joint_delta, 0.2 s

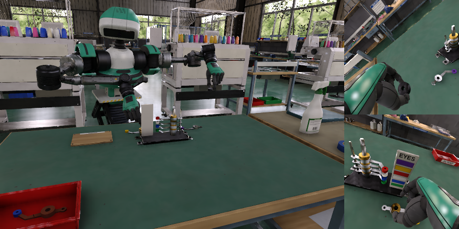R joints 88 46 -92 128 35 -83 119, 480 -60 59, 15 32 -94, 90 -44 -1, 26, tips 15 18 124, 15 76 125, 6 43 74, -10 40 66, -21 39 59. L joints 99 75 -74 106 83 -69 18, 549 318 203, -1 0 -100, -97 23 1, 15, tips 15 -26 124, 15 -67 125, 7 -45 63, -10 -43 56, -22 -42 51. Torso joints 198. Base. Camera 1396 -486 428, -79 52 -31, 54 84 3

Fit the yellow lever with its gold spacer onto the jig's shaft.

R483498487494474509509501t500500500i500499500m500501500r500500500l499500500 L499500500500500501500485t501486497i502513497m500500500r500500500l500500500 B500500500
